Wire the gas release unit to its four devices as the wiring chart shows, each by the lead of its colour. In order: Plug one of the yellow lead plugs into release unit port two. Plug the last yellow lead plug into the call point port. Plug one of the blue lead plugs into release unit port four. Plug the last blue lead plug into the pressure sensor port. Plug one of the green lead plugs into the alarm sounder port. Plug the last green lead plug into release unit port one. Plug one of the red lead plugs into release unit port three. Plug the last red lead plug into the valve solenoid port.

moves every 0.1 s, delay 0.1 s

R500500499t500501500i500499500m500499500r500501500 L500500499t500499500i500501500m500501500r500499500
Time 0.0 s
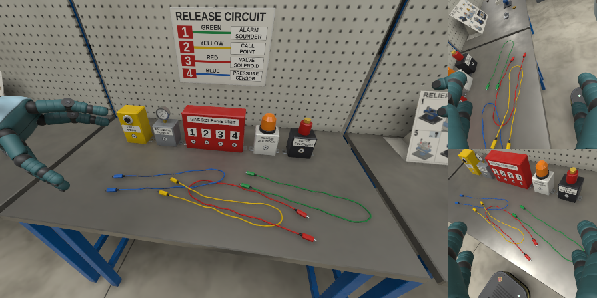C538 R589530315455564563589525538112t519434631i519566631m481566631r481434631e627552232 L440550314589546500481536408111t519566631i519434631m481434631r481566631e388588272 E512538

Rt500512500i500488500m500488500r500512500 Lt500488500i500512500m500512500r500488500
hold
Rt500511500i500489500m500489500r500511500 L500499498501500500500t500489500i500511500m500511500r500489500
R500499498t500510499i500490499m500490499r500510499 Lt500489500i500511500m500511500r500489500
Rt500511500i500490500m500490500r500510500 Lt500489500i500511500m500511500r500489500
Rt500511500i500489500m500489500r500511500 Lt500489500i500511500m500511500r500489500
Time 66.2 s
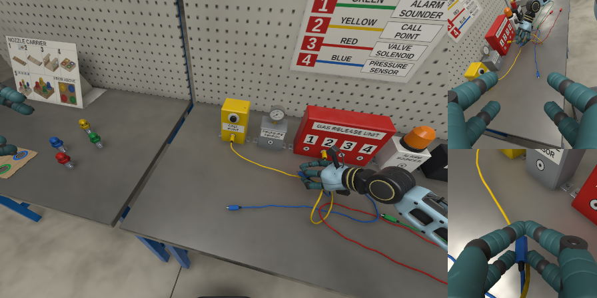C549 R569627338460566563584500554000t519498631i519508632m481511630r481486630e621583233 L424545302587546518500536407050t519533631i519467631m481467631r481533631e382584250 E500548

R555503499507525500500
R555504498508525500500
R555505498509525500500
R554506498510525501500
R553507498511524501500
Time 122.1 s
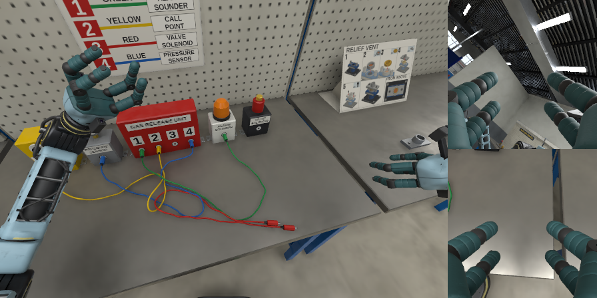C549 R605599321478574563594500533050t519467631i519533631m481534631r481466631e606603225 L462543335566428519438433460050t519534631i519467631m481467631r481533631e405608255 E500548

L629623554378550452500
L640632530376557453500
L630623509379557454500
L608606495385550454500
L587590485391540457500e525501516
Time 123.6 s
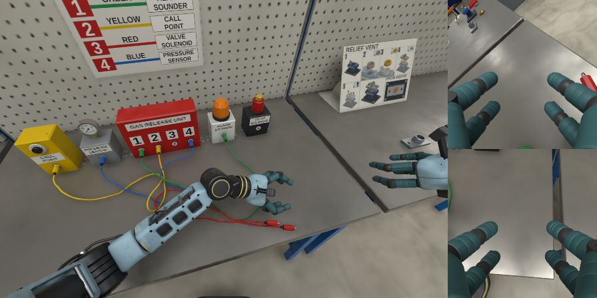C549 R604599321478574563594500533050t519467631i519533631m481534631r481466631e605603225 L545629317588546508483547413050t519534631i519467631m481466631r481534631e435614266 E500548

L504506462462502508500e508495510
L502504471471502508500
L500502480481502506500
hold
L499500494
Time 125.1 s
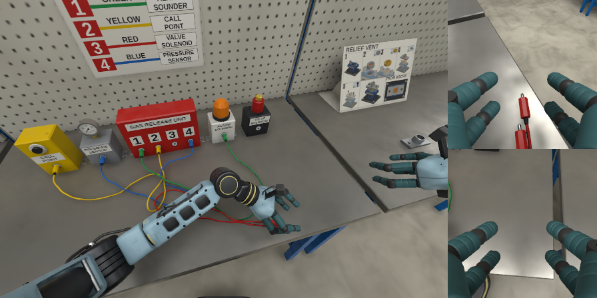C549 R604599321477574563594500534050t519467631i519533631m481534631r481466631e605603225 L547631303583553482478500402050t519534631i519467631m481466631r481534631e438613269 E500548

hold
L499510498499496494500t500497500i500504500m500504500r500496500
L499520496499491488500t500495500i500505500m500505500r500495500
L499529495498488485500i500505500m500505500r500495500
L499532494498488485500t500495500i500505500m500505500r500495500
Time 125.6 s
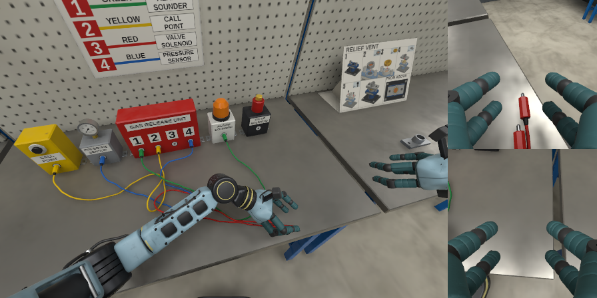C549 R604599321477574563594500534050t519467631i519533631m481534631r481466631e605603225 L547636302588545487485500401043t519530631i519470631m481470631r481530631e437616263 E500548

L498528495499491489500t500495500i500505500m500505500r500495500
L498521497t500495500i500505500m500505500r500495500
Lt500495500i500505500m500505500r500495500
Lt500495500i500505500m500505500r500495500
Lt500495500i500505500m500505500r500495500
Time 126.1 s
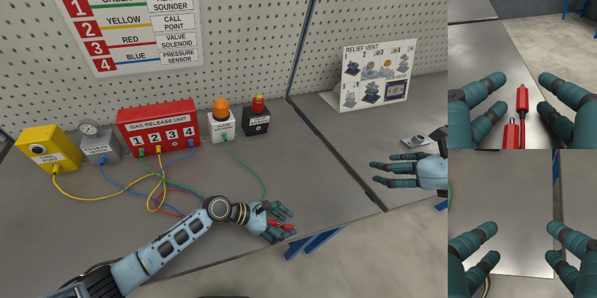C549 R604599321477574563594500534050t519467631i519533631m481534631r481466631e605603225 L547644302593536493493500400029t519523631i519477631m481477631r481523631e437619256 E500548

Lt500495500i500505500m500505500r500495500
Lt500495500i500505500m500505500r500495500
Lt500495500i500505500m500505500r500495500
Lt500495500i500505500m500505500r500495500
Lt500495500i500505500m500505500r500495500
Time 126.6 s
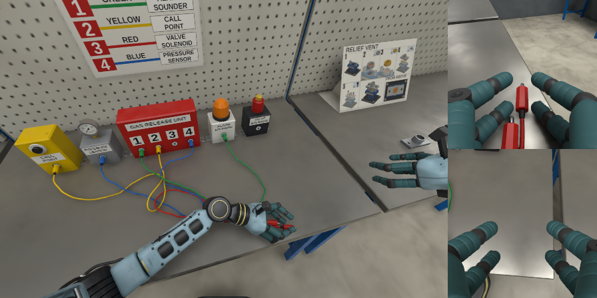C549 R604599321477574563594500534050t519467631i519533631m481534631r481466631e605603225 L547644302593536493493500400015t519515631i519484631m481483631r481517631e437619256 E500548

Lt500495500i500505500m500505500r500495500
Lt500495500i500505500m500505500r500495500
Lt500495500i500505500m500500499r500499500
Lt500495500i500505500m500500499
L500500499t500495500i500505500
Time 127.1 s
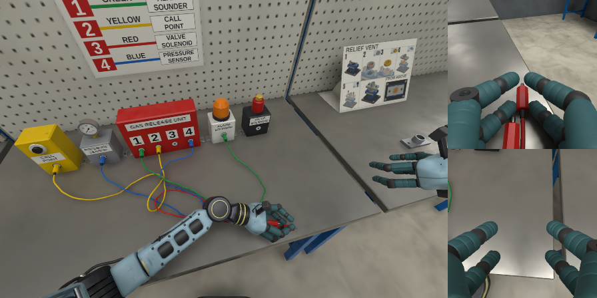C549 R604599321477574563594500534050t519467631i519533631m481534631r481466631e605603225 L547644302593536493493500400001t519508631i519490631m481485631r481515632e437619256 E500548

Li500505500
Lt500498499i500504498m500506499r500493498
Lt500491495i500515492m500516494r500482493
Lt500484490i500525484m500527486r500471485
Lt500480487i500530479m500533480r500466479
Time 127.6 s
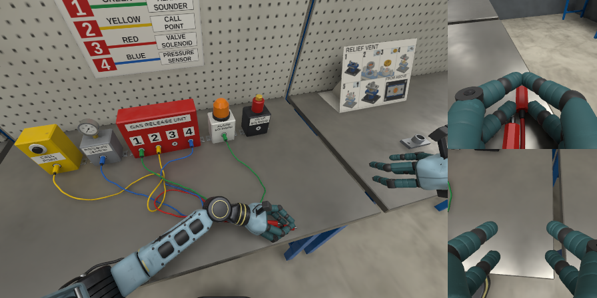C548 R604599321477574563594500534050t519467631i519533631m481534631r481466631e605603225 L547644302593536493493500400000t519505630i519494631m481486631r481513631e437619256 E500548

L499499499500499500500i500530479r500467479
L498492499500497500500
L497483500500494501500
L493473503499489503500
L487466507498484504500
L478468513497480506500
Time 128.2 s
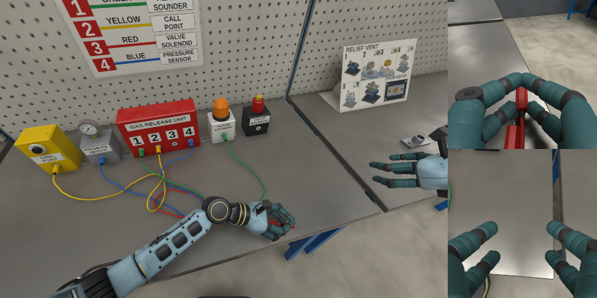C549 R604599321477574563594500534050t519467631i519533631m481534631r481466631e605603225 L546638302592538500500499400000t519504629i519494630m481487631r481512631e434619254 E500548

L469475519496478508500
L463482523495477510500
L460487526495477511500
L458490527495476512500
L458491528494476512500
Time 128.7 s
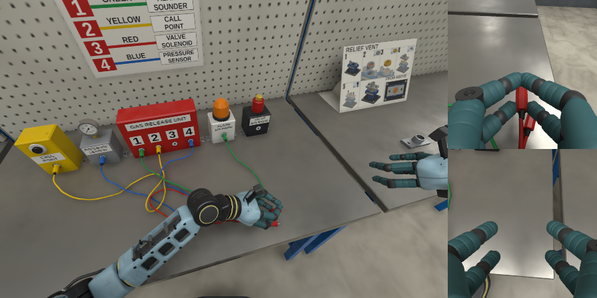C549 R604599321477574563594500534050t519467631i519533631m481534631r481466631e605603225 L535631310585548521526496404000t519504629i519494630m481487631r481512631e430620250 E500548

L457492528495476511500
L457493528495475511500
L456495528496475510500
L455495528497474509500
L454496528498474507500
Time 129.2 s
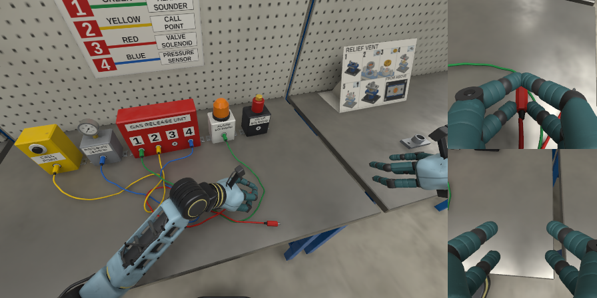C549 R604599321477574563594500534050t519467631i519533631m481534631r481466631e605603225 L518628321567562542556495417000t519504629i519494630m481487631r481512631e430620248 E500548

L454497527500474506500
L454498527501473505500e502501495
L455500526503473504500
L455501526504473503500
L455502525506474502500
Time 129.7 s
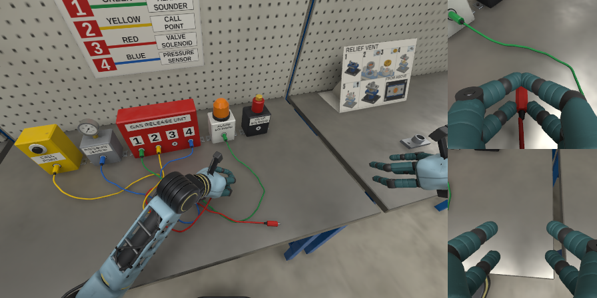C549 R604599321477574563594500534050t519467631i519533631m481534631r481466631e605603225 L498627334541566563584500445000t519504629i519494630m481487631r481512631e431621245 E500548

L456503524507474501500
L457503524508474500500
L458504523509474499500e508502488
L458505522510475499500
L459506522511475499500
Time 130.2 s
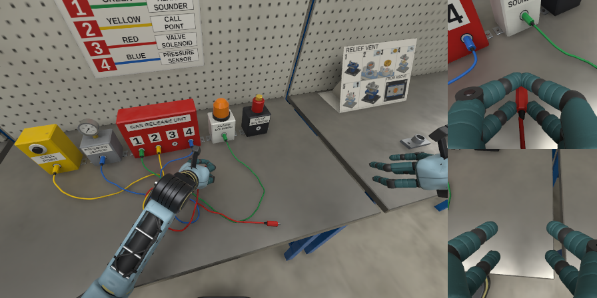C549 R604599321477574563594500534050t519467631i519533631m481534631r481466631e605603225 L481628345516559579597504477000t519504629i519494630m481487631r481512631e433622240 E500548

L459506522511476499500
L460506522512476498500
L461507522511476498500e519501498
L463510522511478499500e518501502
L468512521511481499500e516500505
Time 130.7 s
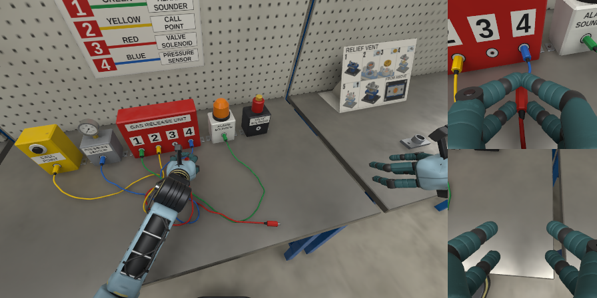C549 R605600321477574563594500534050t519467631i519533631m481534631r481466631e605603225 L466630353493548587600502507000t519504629i519494630m481487631r481512631e438622238 E500548

L476514519510487500500
L484514515508492501500
L492511509505496501500
L496507504
Lr500467479
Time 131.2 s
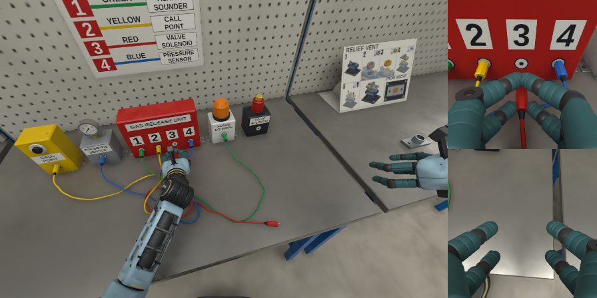C549 R604599321478574563594500534050t519467631i519533631m481534631r481466631e605603225 L457634360477537590597500525000t519504629i519494630m481487631r481512631e442622240 E500548

hold
hold
hold
L499500501
L497500508500501500500
L495499514499502500500
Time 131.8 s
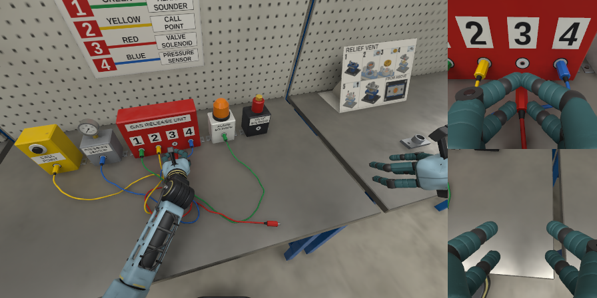C549 R604599321477574563594500534050t519467631i519533631m481534631r481466631e605603225 L457635361476536590597500526000t519504629i519494630m481487631r481512631e443622240 E500548

L495499516
L496499512
hold
L498499502500501500500
L498499502
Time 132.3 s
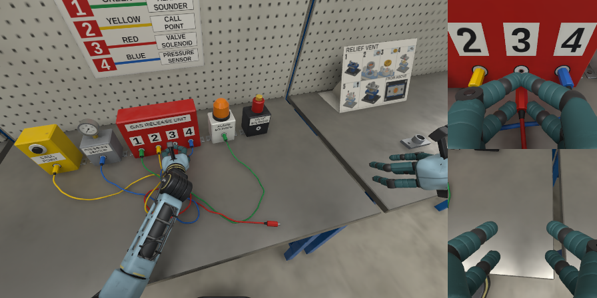C549 R605599321477574563594500534050t519467631i519533631m481534631r481466631e605603225 L456635366477537590597500524000t519504629i519494630m481487631r481512631e442622245 E500548

L497499504
L497500505
L497500505
L498499504
L498499504
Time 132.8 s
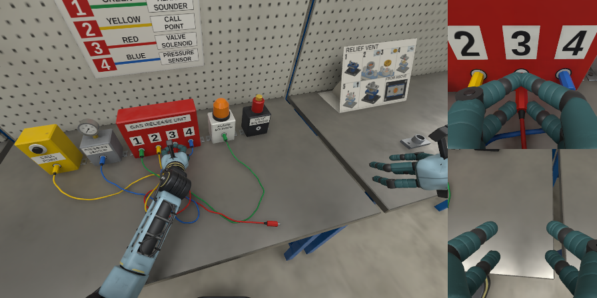C549 R604599321477574563594500534050t519467631i519533631m481534631r481466631e605603225 L455635368478537590597500523000t519504629i519494630m481487631r481512631e442621246 E500548

L498499504
hold
L498499502
hold
hold
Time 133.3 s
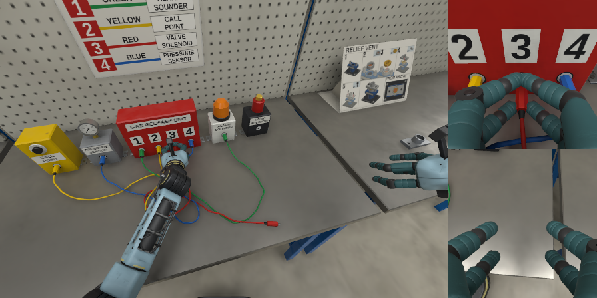C549 R604599321477574563594500534050t519467631i519533631m481534631r481466631e605603225 L455635370478537590597500524000t519504629i519494630m481487631r481512631e442621248 E500548

L499500499
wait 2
L499500500
L498499502
L498499503
L498499503
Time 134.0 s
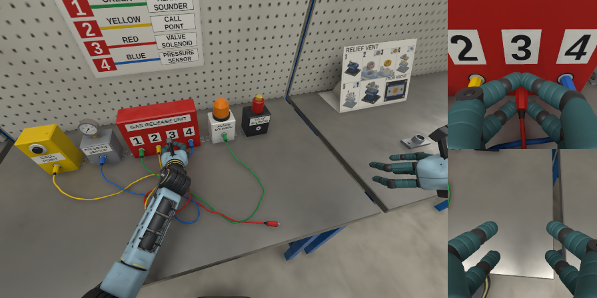C549 R604599321477574563594500534050t519467631i519533631m481534631r481466631e605603225 L454634370478537590597500524000t519504629i519494630m481487631r481512631e442621248 E500548

L498500503
hold
L499499502
L499499501
hold
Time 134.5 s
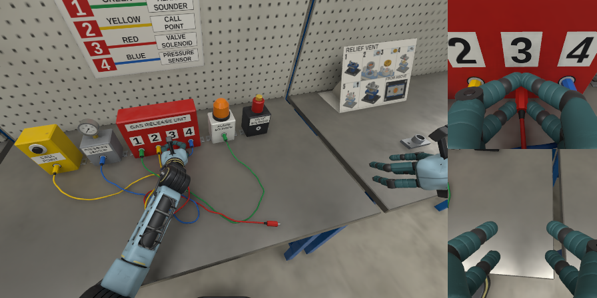C549 R604599321477574563594500534050t519467631i519533631m481534631r481466631e605603225 L454635371478537590597500524000t519504629i519494630m481487631r481512631e442621249 E500548

hold
hold
L500499494
L502499487
L505499477
L507499471501500500500
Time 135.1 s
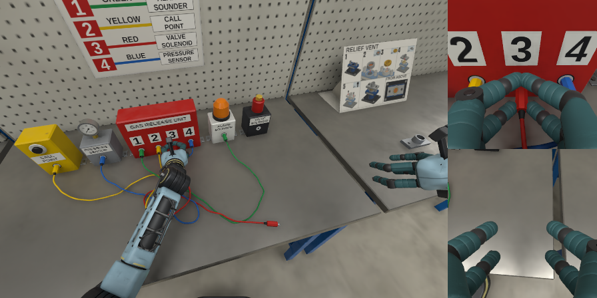C549 R605599321477574563594500534050t519467631i519533631m481534631r481466631e605603225 L455634370478537590597500523000t519504629i519494630m481487631r481512631e442621248 E500548

L506499472
L505499478
L502499486501500500500
hold
hold
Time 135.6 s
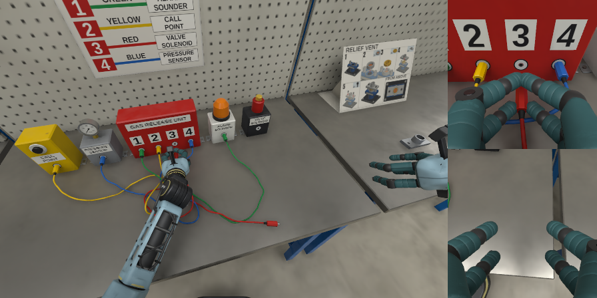C548 R604599321477574563594500534050t519467631i519533631m481534631r481466631e605603225 L457634361478536591597500523000t519504629i519494630m481487631r481512631e443622240 E500548

L499500498
hold
hold
L498500504
L496501512
L495501516499500499500
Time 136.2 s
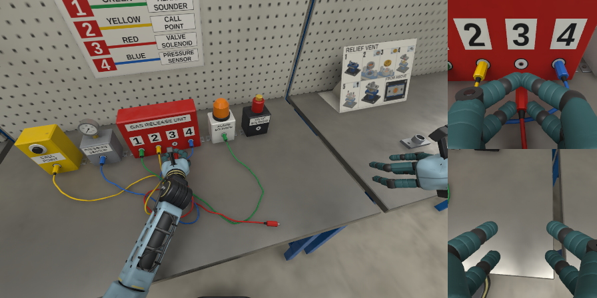C548 R604599321477574563594500534050t519467631i519533631m481534631r481466631e605603225 L457634362478536591597500523000t519504629i519494630m481487631r481512631e443622240 E500548

L495502515
hold
hold
L498499502
L498499503
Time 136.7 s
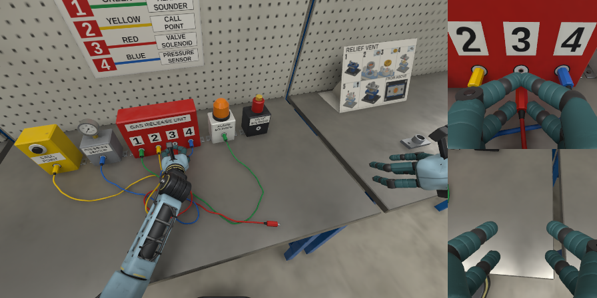C549 R604599321477574563594500534050t519467631i519533631m481534631r481466631e605603225 L456635366479537590597499523000t519504629i519494630m481487631r481512631e443622244 E500548

L497499505
L497500505
L498499505
L498499504
L498498504
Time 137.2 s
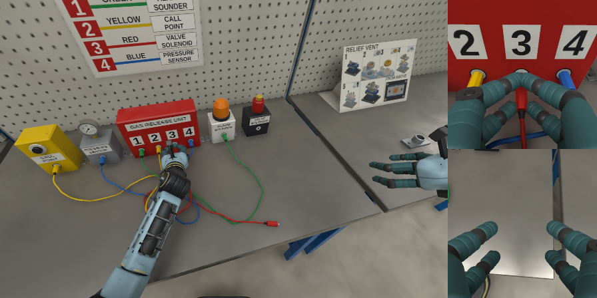C549 R604599321477574563594500534050t519467631i519533631m481534631r481466631e605603225 L455635368479537590597499523000t519504629i519494630m481487631r481512631e443621245 E500548

L498498503
L498498502
L498499501
hold
hold
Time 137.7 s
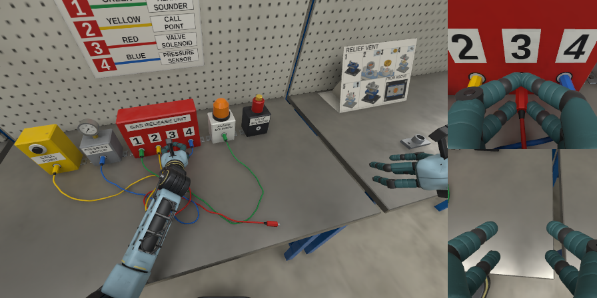C549 R604599321477574563594500534050t519467631i519533631m481534631r481466631e605603225 L455634369479537590597500523000t519504629i519494630m481487631r481512631e443621247 E500548

hold
L499499500
L498499502
L498499503
L498499503
L498499503
L498500502
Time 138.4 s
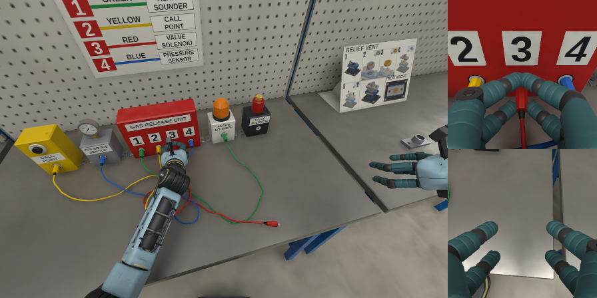C549 R604599321477574563594500534050t519467631i519533631m481534631r481466631e605603225 L454634371479537590597500523000t519504629i519494630m481487631r481512631e443621248 E500548

hold
L499500500
hold
hold
L500499494
L502499488
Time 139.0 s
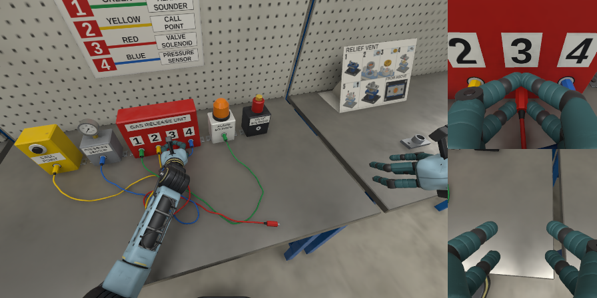C549 R604599321477574563594500534050t519467631i519533631m481534631r481466631e605603225 L454634371479537590597500523000t519504629i519494630m481487631r481512631e443621248 E500548

L505500479
L507499472501500501500
L506500473
L505499478
hold
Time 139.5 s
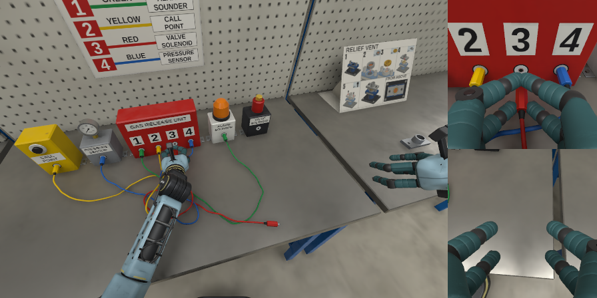C549 R604599321477574563594500534050t519467631i519533631m481534631r481466631e605603225 L456634364479537591597500523000t519504629i519494630m481487631r481512631e444622242 E500548

L501499493
hold
hold
hold
L498499501
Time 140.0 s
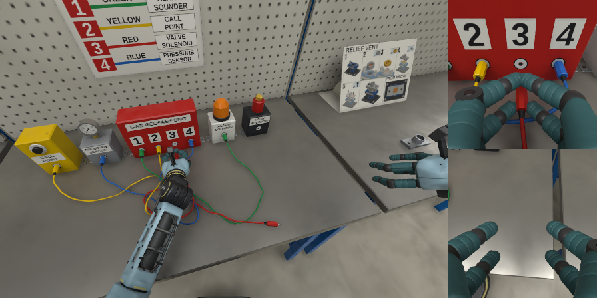C549 R604599321477574563594500534050t519467631i519533631m481534631r481466631e605603225 L457634361478536591597500523000t519504629i519494630m481487631r481512631e445622239 E500548

L496499508
L494499515
L494499516
L495499513499500499500
L497499506
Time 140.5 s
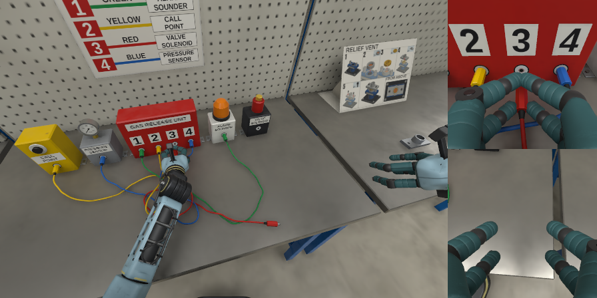C549 R604599321477574563594500534050t519467631i519533631m481534631r481466631e605603225 L456634365478536591597500523000t519504629i519494630m481487631r481512631e444622242 E500548

L498498502
L498499502
L498499503
L498500505
L498500505
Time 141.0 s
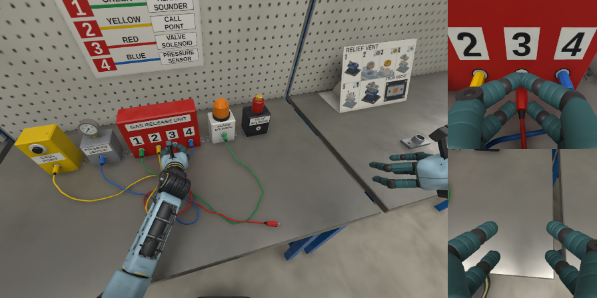C549 R604599321477574563594500534050t519467631i519533631m481534631r481466631e605603225 L455634367478537590597500523000t519504629i519494630m481487631r481512631e445622245 E500548

L497500505
L497500504
L498500503
L498501503
hold
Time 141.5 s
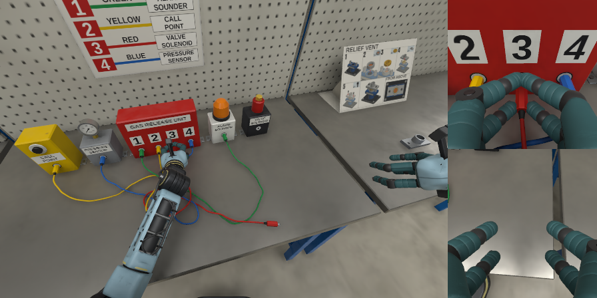C549 R604599321477574563594500534050t519467631i519533631m481534631r481466631e605603225 L455634369478537590597500523000t519504629i519494630m481487631r481512631e445621246 E500548

hold
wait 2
L499499500502500500500
L498499501504500501500
L498500503505500501500
L498500503505500501500
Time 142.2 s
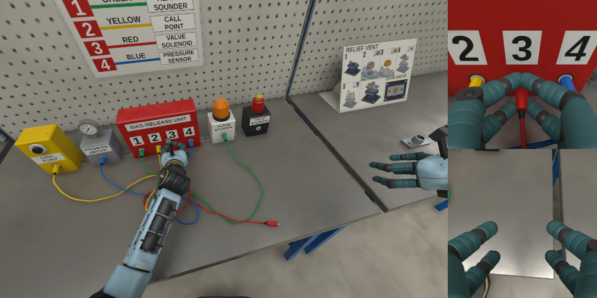C549 R604599321477574563594500534050t519467631i519533631m481534631r481466631e605603225 L454634370478536591597500523000t519504629i519494630m481487631r481512631e445621247 E500548

hold
L498499502
L498499502
hold
hold
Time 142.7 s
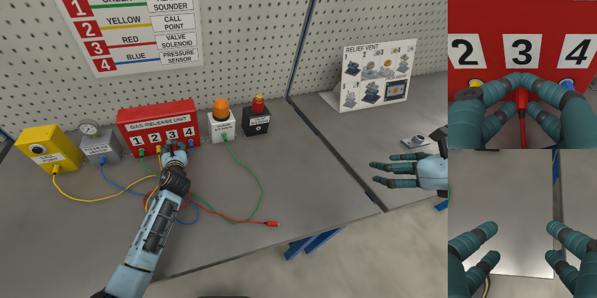C549 R604599321477574563594500534050t519467631i519533631m481534631r481466631e605603225 L454634371478532592597500523000t519504629i519494630m481487631r481512631e445621247 E500548

hold
hold
L501499494
L502499488
L505500478499500500500
L507500471497500500500
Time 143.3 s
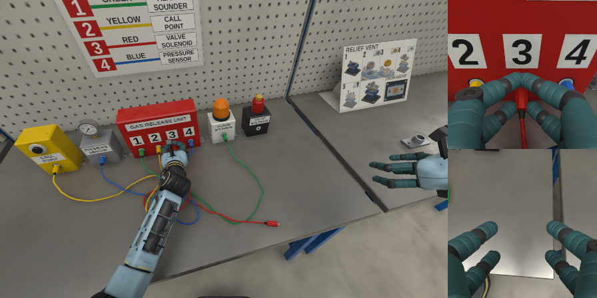C549 R604599321477574563594500534050t519467631i519533631m481534631r481466631e605603225 L454634370478532592597500523000t519504629i519494630m481487631r481512631e445621244 E500548

L507500472497500500500
L506500478497500500500
L503500487
L501500493
hold
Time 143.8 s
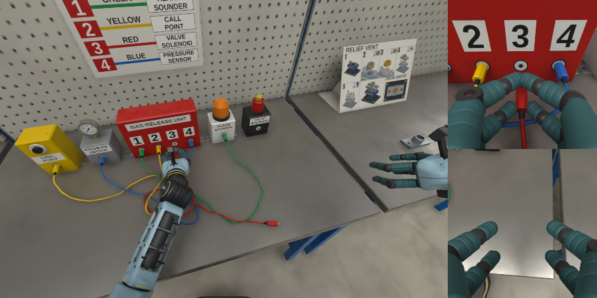C548 R604599321477574563594500534050t519467631i519533631m481534631r481466631e605603225 L457634362478535591597501523000t519504629i519494630m481487631r481512631e446622238 E500548

hold
hold
L498499500500500499500
L496499509499500499500
L494499515498500499500
L494499517498500499500
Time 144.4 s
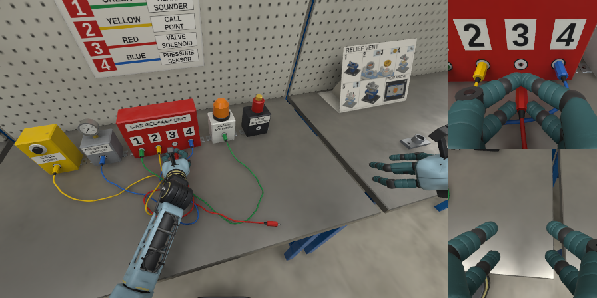C548 R604599321477574563594500534050t519467631i519533631m481534631r481466631e605603225 L456634362478536591597500523000t519504629i519494630m481487631r481512631e446622240 E500548

L495499513
hold
L498499503
L498499503
L497500504
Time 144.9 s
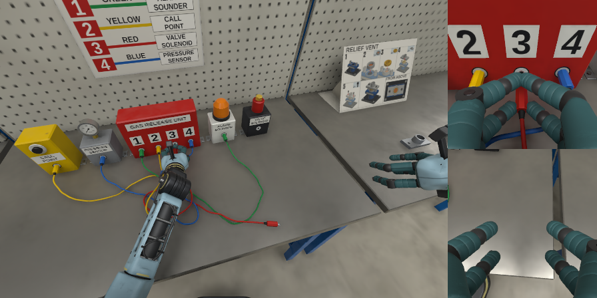C549 R604599321477574563594500534050t519467631i519533631m481534631r481466631e605603225 L455634366478537590597500523000t519504629i519494630m481487631r481512631e446622243 E500548

L497500505
L497500506
L497499505
L497499505
L498499504
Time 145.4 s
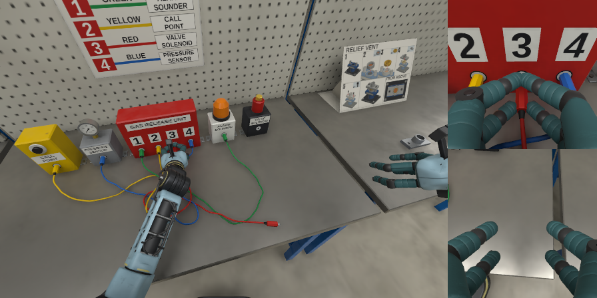C549 R604599321477574563594500534050t519467631i519533631m481534631r481466631e605603225 L455634369478537590597500523000t519504629i519494630m481487631r481512631e446621246 E500548

L498500504
L498500503
L498499502
L498499502
L498499503
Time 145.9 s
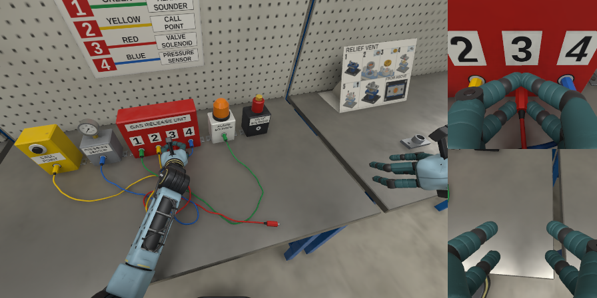C549 R604599321477574563594500534050t519467631i519533631m481534631r481466631e605603225 L454634371478537590597500523000t519504629i519494630m481487631r481512631e446621247 E500548

L498500503
L498500503
L498500503
hold
L498499503
